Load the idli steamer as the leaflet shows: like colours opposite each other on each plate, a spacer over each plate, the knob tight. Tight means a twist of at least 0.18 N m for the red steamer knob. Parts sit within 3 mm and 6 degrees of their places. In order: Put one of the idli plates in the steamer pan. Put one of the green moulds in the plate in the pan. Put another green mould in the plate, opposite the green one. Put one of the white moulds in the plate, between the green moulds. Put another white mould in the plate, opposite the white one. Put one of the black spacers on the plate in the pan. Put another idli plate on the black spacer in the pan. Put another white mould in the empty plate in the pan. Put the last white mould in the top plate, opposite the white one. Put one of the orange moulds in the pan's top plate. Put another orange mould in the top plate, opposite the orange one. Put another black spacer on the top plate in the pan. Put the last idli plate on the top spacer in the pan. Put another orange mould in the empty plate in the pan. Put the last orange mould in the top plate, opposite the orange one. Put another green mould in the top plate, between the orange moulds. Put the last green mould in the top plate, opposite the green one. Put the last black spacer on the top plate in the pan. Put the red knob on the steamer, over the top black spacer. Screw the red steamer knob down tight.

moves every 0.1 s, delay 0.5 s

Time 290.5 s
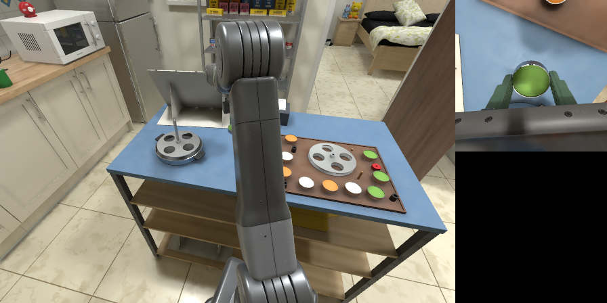C541 R506627434500600500521500402052e508534349

R450499515
R449501509
R448503503
R449507494
R452511485
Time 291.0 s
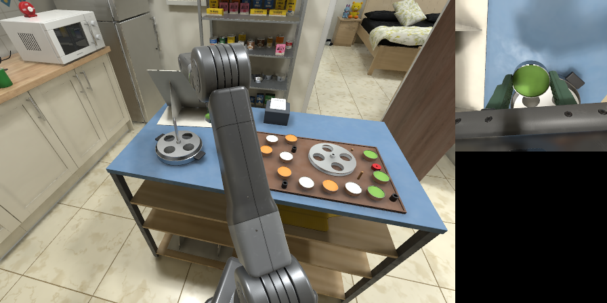C541 R481624448500600500521500402052e495546360

R459516476
R467520470
R478522472
R488522481
R496516491
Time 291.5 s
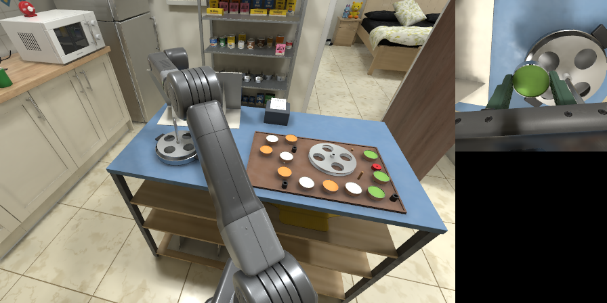C541 R456626451500600500521500402052e483556363

hold
hold
hold
R501499499500501500500
hold
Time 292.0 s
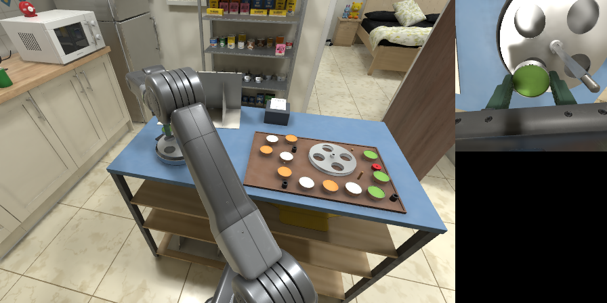C541 R440637439500600501521501402052e476554357

R501504499
R501508499
R500511499
R500510499500500500511
hold
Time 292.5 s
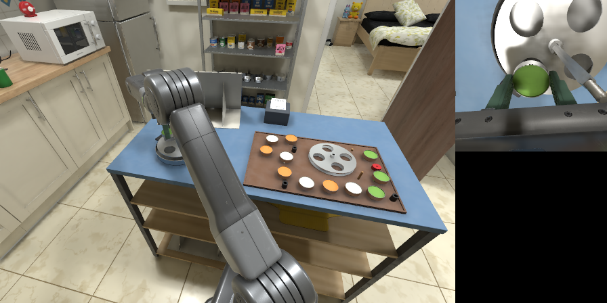C541 R440639439500600500520500402052e476554357

R501501499
hold
hold
hold
hold
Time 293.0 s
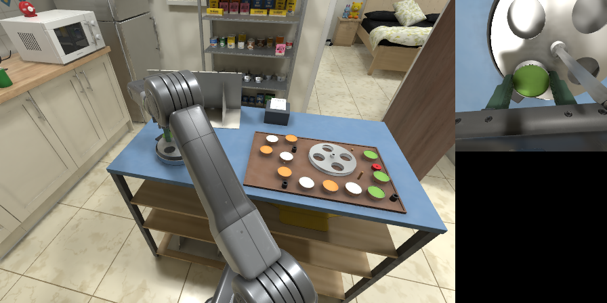C541 R440644439500600500520500402052e475556358

hold
hold
hold
R501498498
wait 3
R500488499
R500475499
R501459499
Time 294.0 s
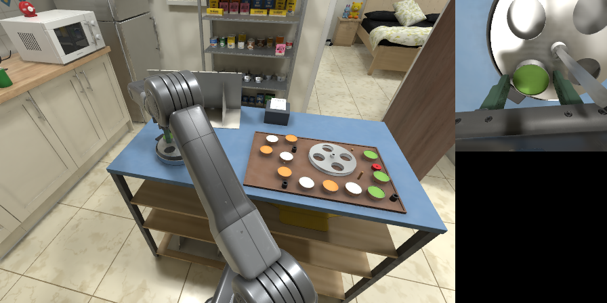C541 R440644439500600500520500402063e475556358

R501449498
R501444498
R503446498
R517456493
R534468487
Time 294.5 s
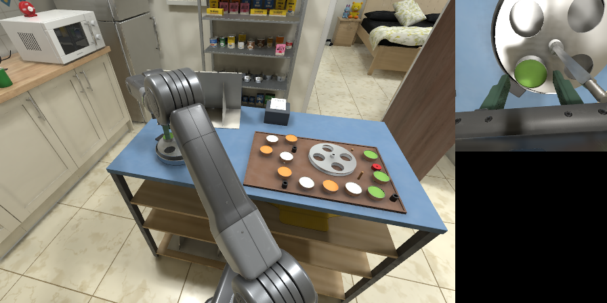C541 R440637439500600500520500402063e476554357

R547481482
R551491480
R552498479
R552501479
R553502480
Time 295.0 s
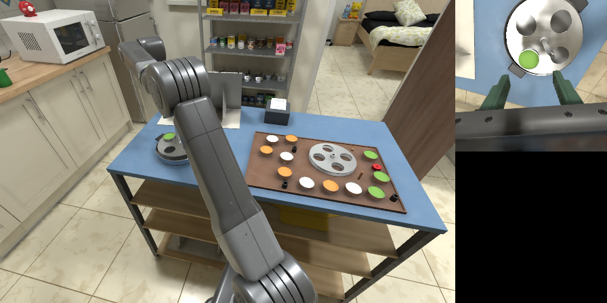C541 R447610436500600500520500402063e483543350

R553503480
R553504479
R552505479500500500503
R552506480
R552507480
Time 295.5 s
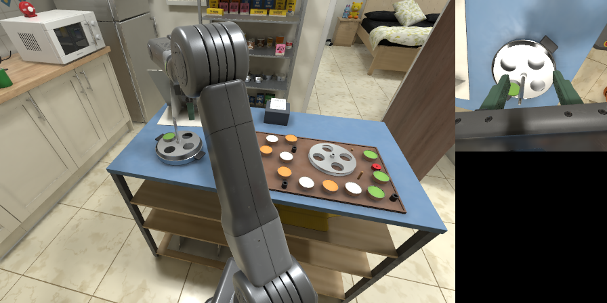C541 R472609427500600500520500402063e496531340

R552507480
R552507480
R552508480
R552508480
R552508480
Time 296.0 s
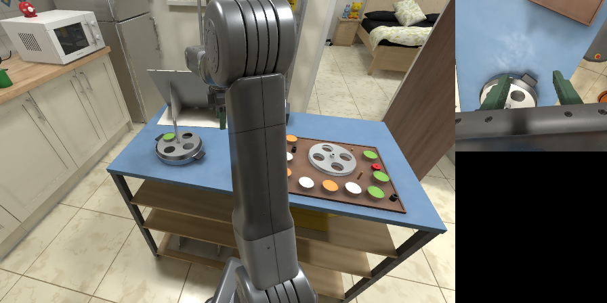C541 R503612415499600501520501402066e511521328

R552509481
R552510480
R552510480
R551510480
R551510481
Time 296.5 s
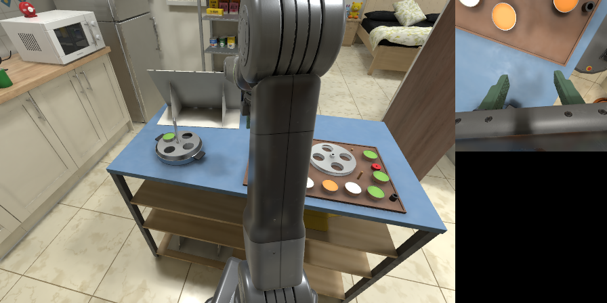C541 R528616406499600501520501402066e519518323

R551511481
R551511481
R551511480
R551512481
R551513481
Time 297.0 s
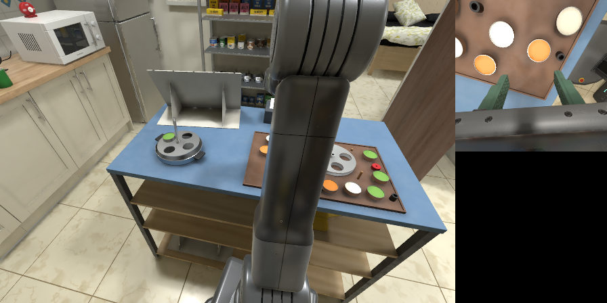C541 R555622395499600500520501402066e528517320

R551513481
R551513481
R550513481
R550514481
R550515481
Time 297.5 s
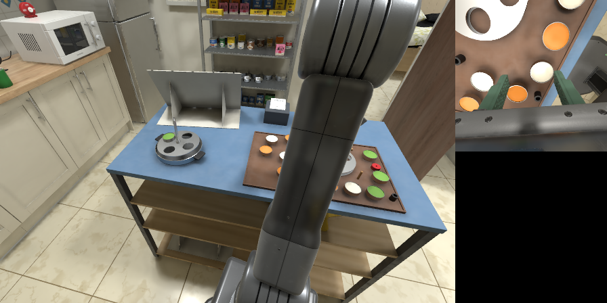C541 R583629385499600501520501402066e538518322

R549516482
R545516483
R534515487
R522513491
R510507495
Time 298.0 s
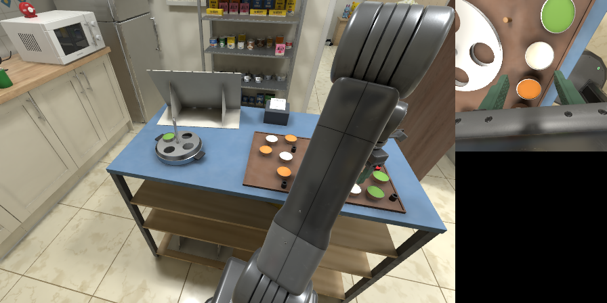C541 R613637374499600500520501402066e555524326

hold
R499499500500499499500
hold
hold
hold
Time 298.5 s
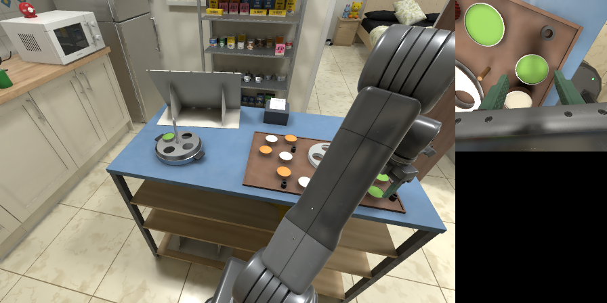C541 R629645368499600500520501402066e566530328

hold
R498499500
R497499501
hold
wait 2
R500506498
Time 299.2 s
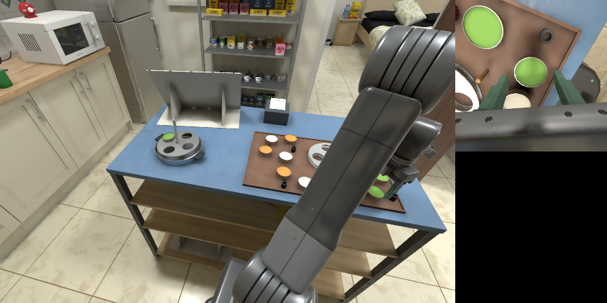C541 R630645368500600500521500402066e566530329

R502514498
R501516499
R500513500
R499507499
R499502499
hold
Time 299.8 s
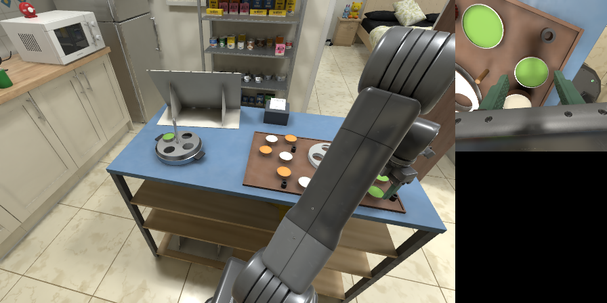C541 R630648368500600500521500402066e568531330

R499499500500500500460
R499499500500500500460
R499499500500500500460
hold
R499499499500500500460
R499499499500500500490
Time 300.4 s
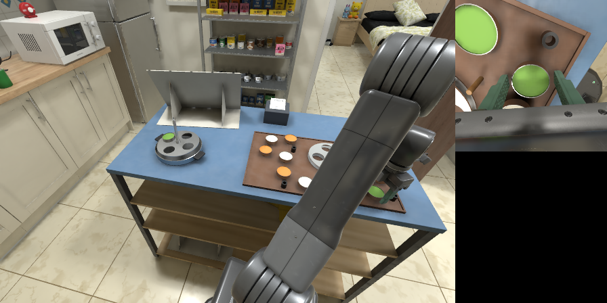C541 R630652368500600500521500402066e569533331

R498497499500500500490
R497488500500500500490
R494478501
R481472506
R466472510
R455476514
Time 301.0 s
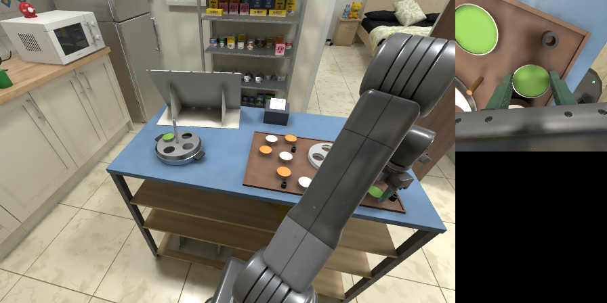C541 R630651368500600500521500402052e569533331

R451482515
R449487516
R449489516
R448491515
R448492515
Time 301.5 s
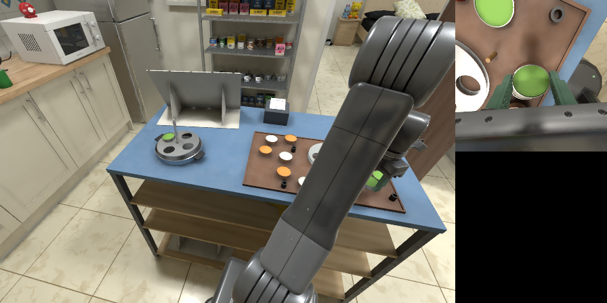C541 R620640371500600500521500402052e561527328

R448494516
R448495516
R448496516
R449496516
R449497516
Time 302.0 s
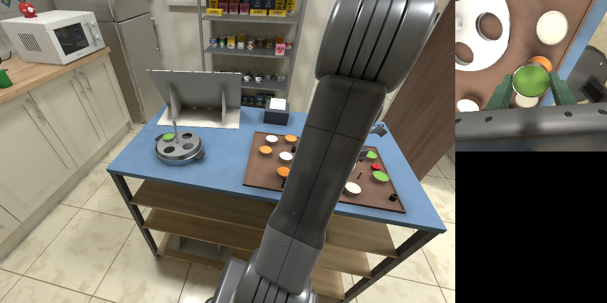C541 R593634380500600500521500402052e545521324

R448498516
R448498516
R449498517
R449499517
R448500517
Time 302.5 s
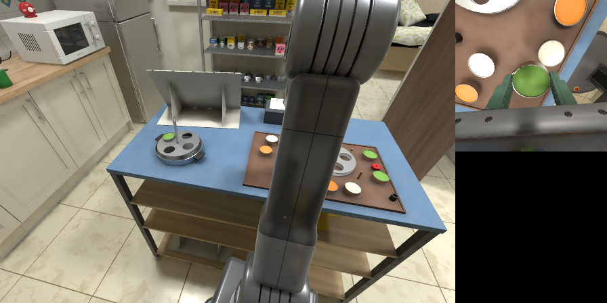C541 R562631391500600500521500402052e531518322

R448500516
R449501516
R449501517
R449501516
R449502516
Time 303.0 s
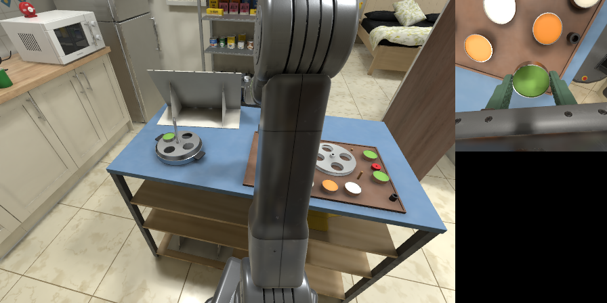C541 R534631400500600500521500402052e522519325

R449502516
R449503517
R449503516
R450504516
R450505515
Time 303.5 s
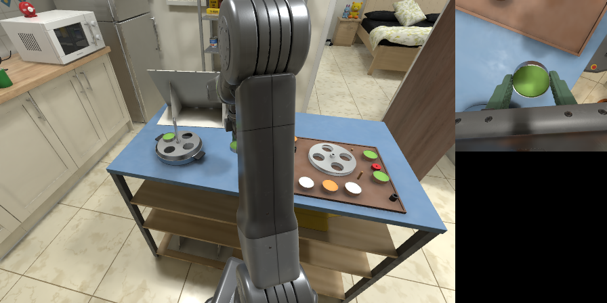C541 R509632408500600500521500402052e513521330

R451506515
R454507514
R465509511
R477509507
R490505503
